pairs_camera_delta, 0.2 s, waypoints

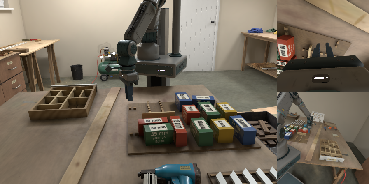R -43 24 1056, 3 94 34, -40 -30 87, 19. Base. Camera 485, -3 -94 -34

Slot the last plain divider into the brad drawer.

position x=+95 y=+15 z=-31 rotation rx=+0.6 ry=+14.9 rz=+5.4 | base forward=+0 left=+0 turn_left=+0.0
